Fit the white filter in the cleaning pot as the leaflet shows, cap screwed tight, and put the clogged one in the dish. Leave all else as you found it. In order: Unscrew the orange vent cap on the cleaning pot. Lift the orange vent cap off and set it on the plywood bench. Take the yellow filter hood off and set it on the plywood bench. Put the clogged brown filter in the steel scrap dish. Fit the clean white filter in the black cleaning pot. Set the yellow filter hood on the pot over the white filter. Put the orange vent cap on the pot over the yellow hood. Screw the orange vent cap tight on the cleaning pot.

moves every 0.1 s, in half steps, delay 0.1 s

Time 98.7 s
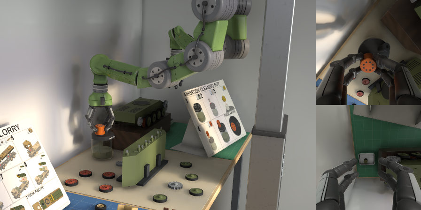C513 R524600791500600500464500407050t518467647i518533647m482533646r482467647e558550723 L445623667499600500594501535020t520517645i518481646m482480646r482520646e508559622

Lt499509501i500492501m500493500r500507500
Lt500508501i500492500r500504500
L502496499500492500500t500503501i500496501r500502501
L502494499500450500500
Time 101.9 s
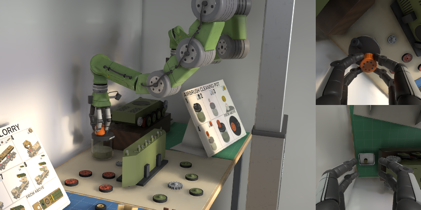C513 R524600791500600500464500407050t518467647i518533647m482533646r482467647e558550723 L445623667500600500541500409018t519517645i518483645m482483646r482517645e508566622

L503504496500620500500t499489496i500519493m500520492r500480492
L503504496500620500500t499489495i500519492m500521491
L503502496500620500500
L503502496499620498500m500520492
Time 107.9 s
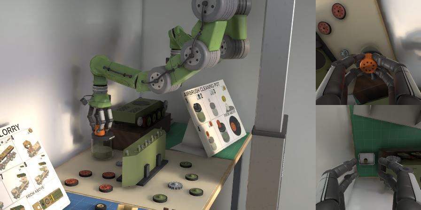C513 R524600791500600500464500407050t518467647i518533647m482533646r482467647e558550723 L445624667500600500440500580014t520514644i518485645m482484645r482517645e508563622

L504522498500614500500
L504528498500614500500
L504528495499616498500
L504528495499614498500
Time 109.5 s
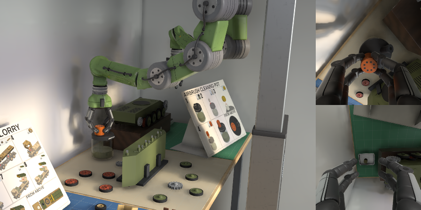C513 R524600791500600500464500407050t518467647i518533647m482533646r482467647e558550723 L444625667499600500593501537013t523513643i518484645m482487644r482516644e508559622

L507496496t497518503i500485502m500481503r500515502
L507494496t497518503i500484502m500480503r500516502
Lt498507501i500492501m500491501r500508501
L503494496500500500500t499500500i500498500m500499500r500502500
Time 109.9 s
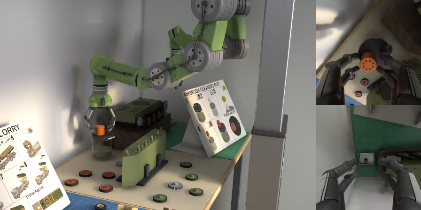C513 R524600791500600500464500407050t518467647i518533647m482533646r482467647e558550723 L445624667500600500593500538048t519533647i518469647m482468647r482531647e508560622

Lt500502500i500497500m500498500r500503500
L499498498500504500500t500508500i500492500m500492500r500508500
L500492500500508500500t500510500i500489500m500489500r500511500
L502460499500504500500
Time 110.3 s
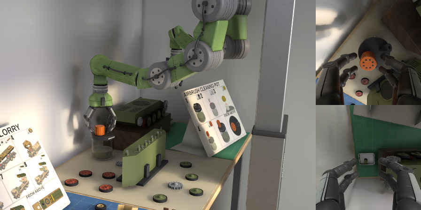C513 R524600791500600500464500407050t518467647i518533647m482533646r482467647e558550723 L445623667500600500593500536059t518538647i518463647m482463647r482537647e508559622

L508426493500496500500
L524414480500472500500
L540422469500450500500t500501500
L546438464500444500500
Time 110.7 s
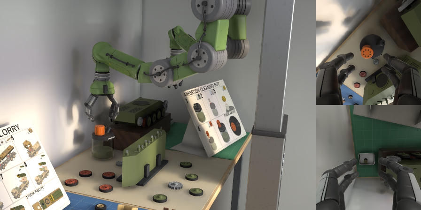C513 R524600791500600500464500407050t518467647i518533647m482533646r482467647e558550723 L448609665499600500588500547069t518542647i518457647m482457647r482543647e510557620

L542452468499448498500
Re498502501 L529470478498464496500e517484489
L514484488499480498500
hold
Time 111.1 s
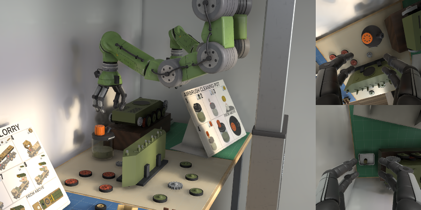C513 R525600791500600500464500407050t518467647i518533647m482533646r482467647e558550723 L456600659499600500569500572070t518543647i518457647m482457647r482543647e517556616

L503500496499498498500
hold
hold
hold
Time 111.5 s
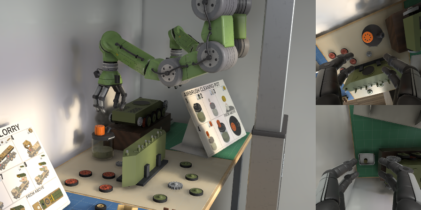C513 R524600791500600500464500407050t518467647i518533647m482533646r482467647e558550723 L456600659500600500568500573070t518543647i518457647m482457647r482543647e517555615

hold
L502498499
hold
hold
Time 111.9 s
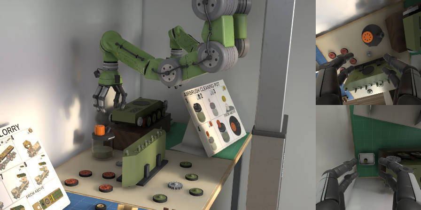C513 R524600791500600500464500407050t518467647i518533647m482533646r482467647e558550723 L456600659500600500568500573070t518543647i518457647m482457647r482543647e517555615

hold
hold
hold
hold
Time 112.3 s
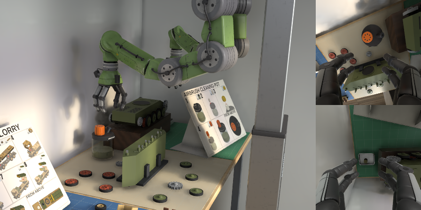C513 R524600791500600500464500407050t518467647i518533647m482533646r482467647e558550723 L456600659500600500568500573070t518543647i518457647m482457647r482543647e517555615

hold
hold
hold
hold
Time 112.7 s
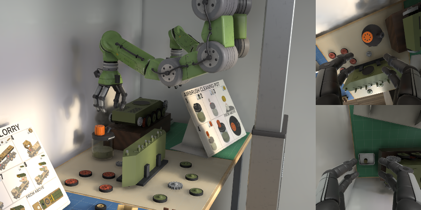C513 R524600791500600500464500407050t518467647i518533647m482533646r482467647e558550723 L456600659500600500568500573070t518543647i518457647m482457647r482543647e517555615

done
